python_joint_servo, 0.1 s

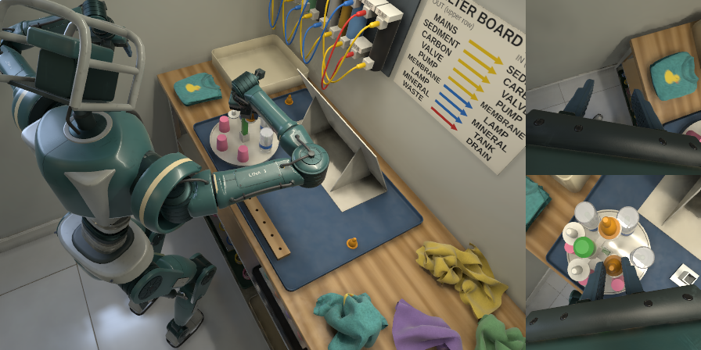R joints 96 42 -90 113 -103 76 49, 489 -109 1033, 39 17 -91, 41 -91 1, 26. L joints 101 82 -81 126 79 -100 -105, 398 391 1091, 35 24 -91, 57 -82 0, 59. Torso joints 404. Base. Camera -227 -614 1877, 51 31 -80, 58 -81 6
right.servo_j([1.684, 0.732, -1.562, 1.971, -1.790, 1.324, 0.852])
right.gripper.move(0.026)
left.servo_j([1.765, 1.429, -1.405, 2.193, 1.371, -1.750, -1.832])
left.gripper.move(0.059)
torso.move(0.404)
base.move(0.000, 0.000, 0.000)

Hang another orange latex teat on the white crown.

right.gripper.move(0.036)
